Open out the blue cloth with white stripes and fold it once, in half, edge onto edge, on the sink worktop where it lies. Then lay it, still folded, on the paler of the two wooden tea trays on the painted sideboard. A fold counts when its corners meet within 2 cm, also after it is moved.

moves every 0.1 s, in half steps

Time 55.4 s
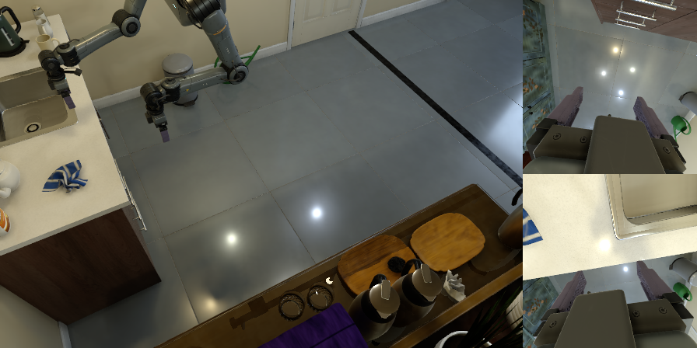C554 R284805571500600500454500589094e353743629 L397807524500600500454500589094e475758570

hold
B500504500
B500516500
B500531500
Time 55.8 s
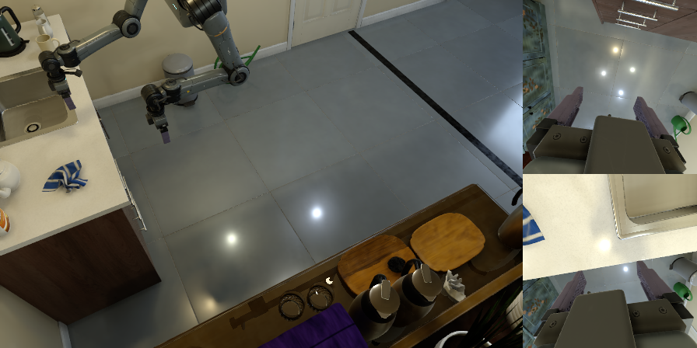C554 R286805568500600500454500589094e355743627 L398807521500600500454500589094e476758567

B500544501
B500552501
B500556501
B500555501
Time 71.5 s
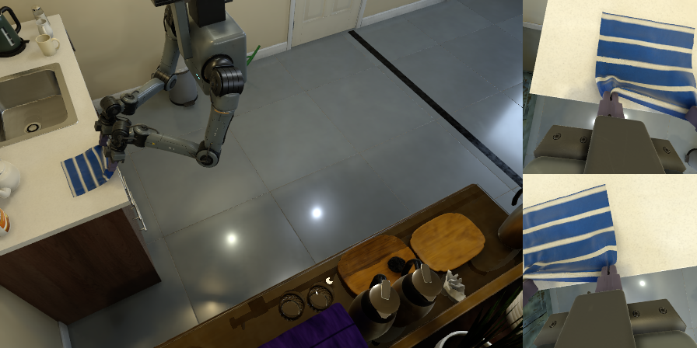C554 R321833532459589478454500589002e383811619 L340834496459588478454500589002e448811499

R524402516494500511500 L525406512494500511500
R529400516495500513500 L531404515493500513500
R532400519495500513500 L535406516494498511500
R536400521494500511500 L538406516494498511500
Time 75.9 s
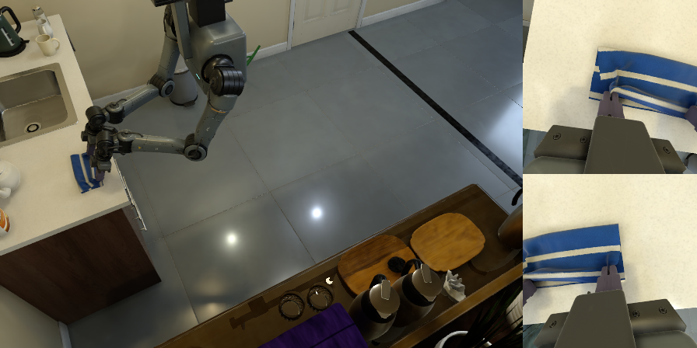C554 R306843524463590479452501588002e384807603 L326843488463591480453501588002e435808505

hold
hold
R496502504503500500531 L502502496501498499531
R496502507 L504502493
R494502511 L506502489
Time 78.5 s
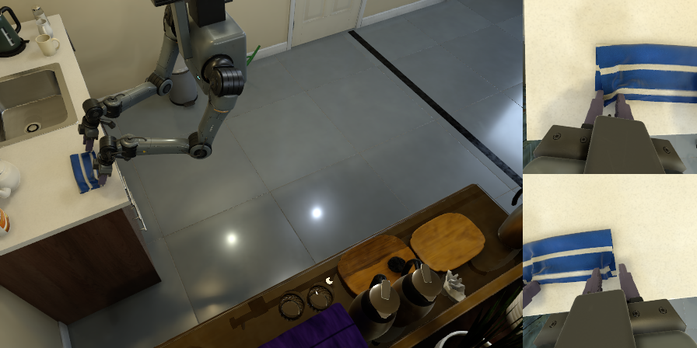C554 R305836527463591480452499588033e381807605 L328843486460591487470500595024e438810509

L500502500
hold
hold
L500500500500500500476
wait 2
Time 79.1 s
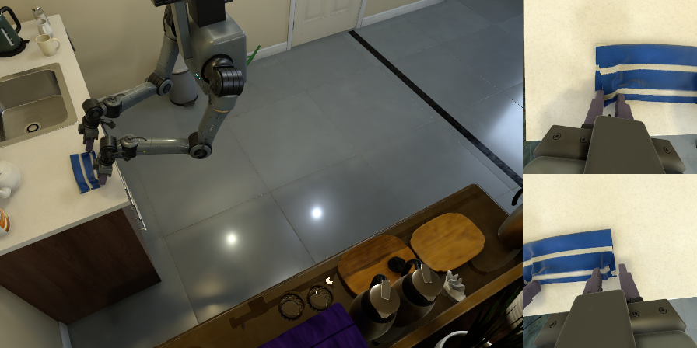C554 R305836527463591480452499588033e381807605 L328844486460591487470500595022e438810509

hold
hold
hold
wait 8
L499494499
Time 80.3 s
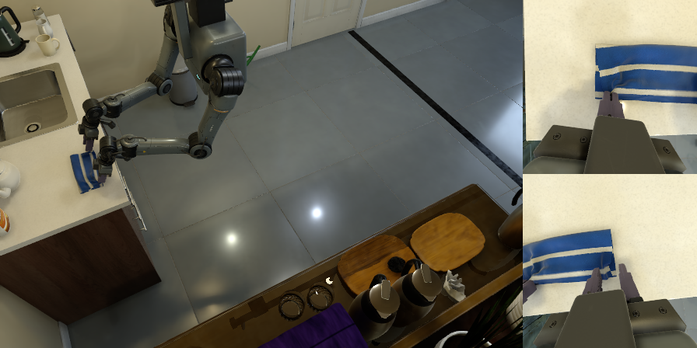C554 R305836527463591480452499588033e381807605 L328844486460591487470500595002e438810509

L497488494
L493486487
L489492483
L489500483
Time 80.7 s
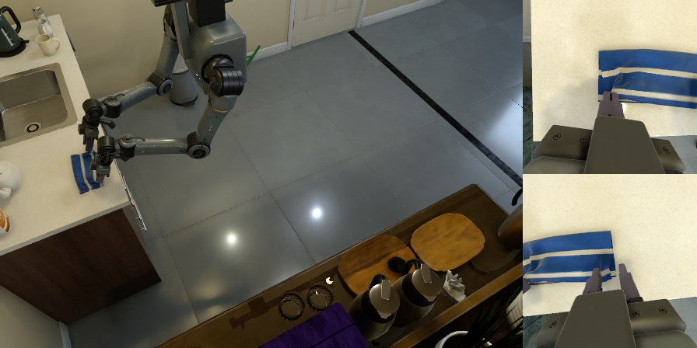C554 R305836527463591480452499588033e381807605 L327841483460591487470500595002e436809509

L490506487
L497510494
L501510499
R500500500
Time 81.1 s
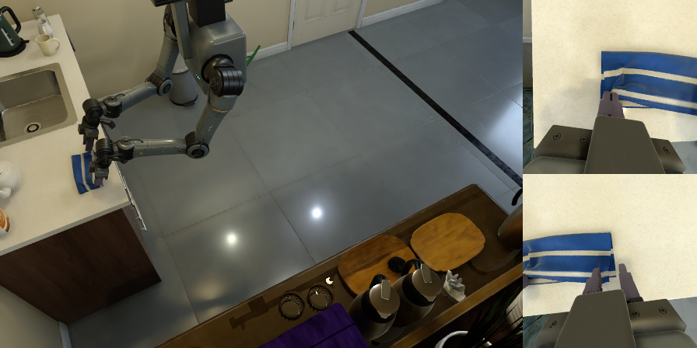C554 R305836527463591480452499588033e381807605 L326843482460591487470500595002e435808508

hold
L501502501
hold
L500502500500502500531
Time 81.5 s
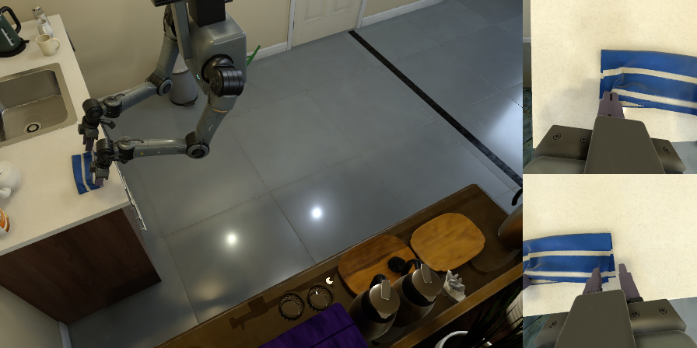C554 R305836527463591480452499588033e381807605 L326843482460591487470500595002e435808508

L500500497
L500500494
L503502492
L504502490
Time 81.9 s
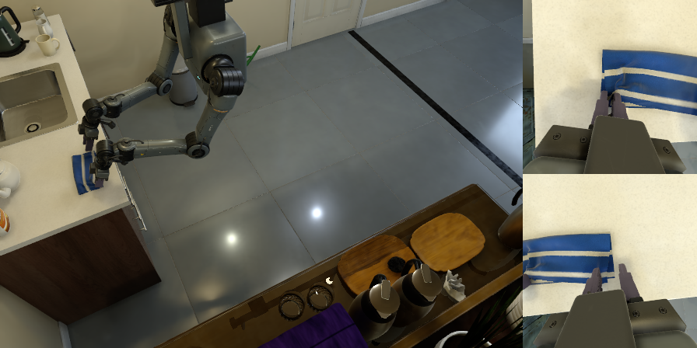C554 R305836527463591480452499588033e381807605 L327844480460591487470500596018e436808509

L503498489
L503494489501498501500
L502480496501494501500
L501468504500490500500
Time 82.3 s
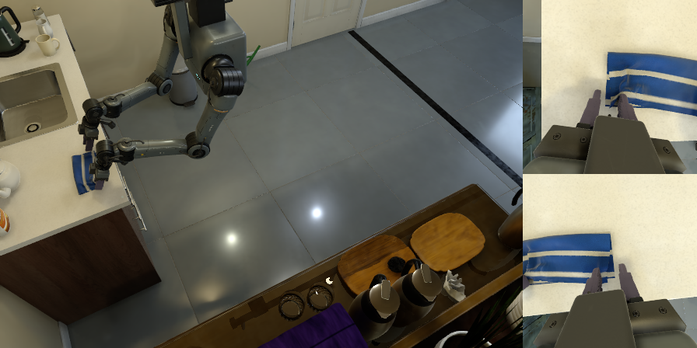C554 R305836527463591480452499588033e381807605 L327841479459590487468499595033e436809508

L498466507500484500500
L498472507500484500500
L500484506500490500500
hold
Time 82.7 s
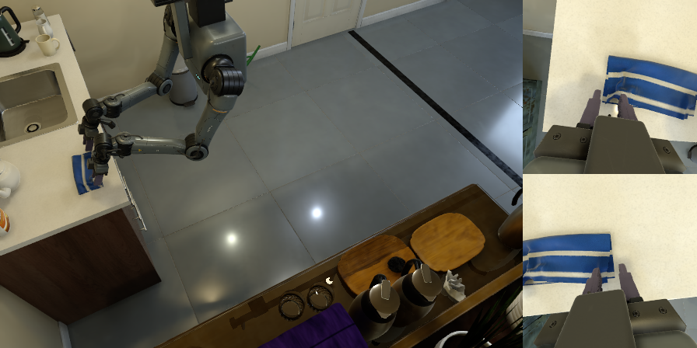C554 R305836527463591480452499588033e381807605 L327836480461590483459500591033e435808505

L500500500
hold
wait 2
R507506496503504500500 L500506494
R516514490504508502500 L499510490499500499500
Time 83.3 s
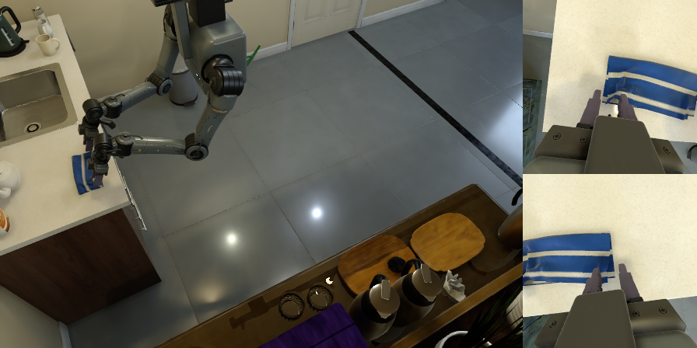C554 R306836527462591481453499588033e381807605 L327836480461590483459499591033e435808505

R523522489506510503500 L498516486
R523528489506512503500 L499522484
R514526495 L500526492501502499500
R504520499 L500524497
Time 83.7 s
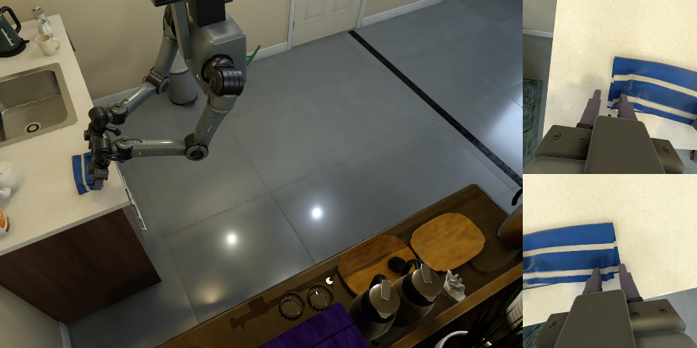C554 R310841525459590487460495591033e378806606 L327841477462591483459500591033e435808505

R500516500 L500520500500500500500
R500510500 L500514500
R500506500 L500508500
hold
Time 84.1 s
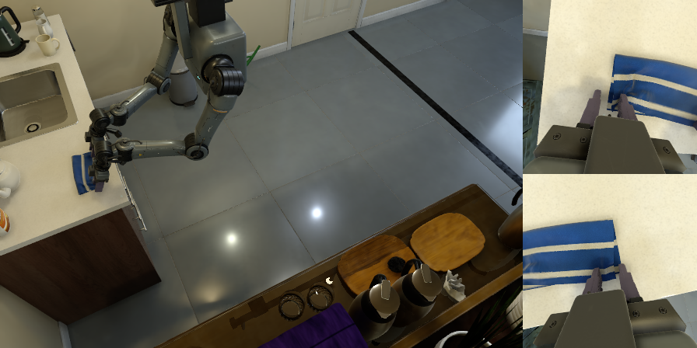C554 R310844525459590487460495591033e380807606 L327844477462591483459500591033e435808506

hold
R501506501 L503504500
R500506503 L503506500
R498508507
R496508510
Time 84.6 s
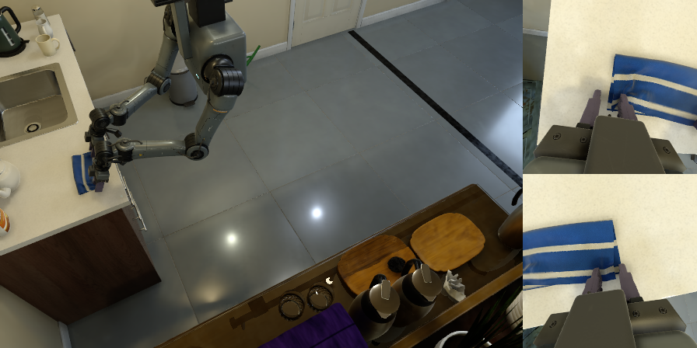C554 R309844525460590486459496591033e380807606 L327844477461591483459500591033e435808506

R493508513
R490508512
R490506512
R491502514 L503502500
